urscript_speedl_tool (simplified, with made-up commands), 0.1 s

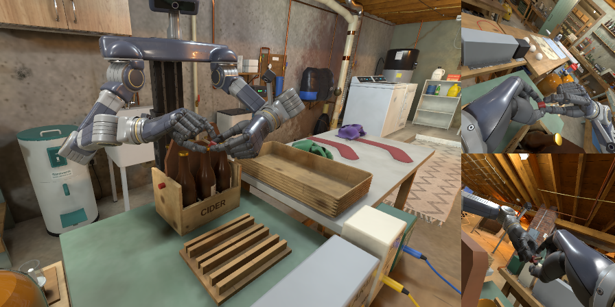R -53 171 513, 84 54 -7, 53 -84 -15, 16, tips 16 25 124, 15 70 125, 6 44 66, -10 42 58, -22 41 53. L -31 178 514, -94 35 1, -7 -21 97, 3, tips 15 -35 124, 16 -60 125, 7 -45 62, -10 -42 56, -22 -42 51. Base. Camera 463, 1 36 93, 100 -3 0

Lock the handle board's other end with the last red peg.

right: speedl(in_tool([-0.093, -0.005, -0.134, 0.00, 0.00, 0.00]), a=5)
right: rq_move(203)
right: set_thumb([0.000, 0.000, 0.000])
right: set_index([0.000, 0.000, 0.000])
right: set_middle([0.000, 0.000, 0.000])
right: set_ring([0.000, 0.000, 0.000])
right: set_little([-0.011, 0.013, -0.010])
left: speedl(in_tool([0.000, 0.000, 0.000, 0.00, 0.00, 0.00]), a=5)
left: rq_move(255)
left: set_thumb([0.000, 0.000, 0.000])
left: set_index([0.000, 0.000, 0.000])
left: set_middle([0.000, 0.000, 0.000])
left: set_ring([0.000, 0.000, 0.000])
left: set_little([0.000, 0.000, 0.000])
set_base([0.000, 0.000, 0.00])
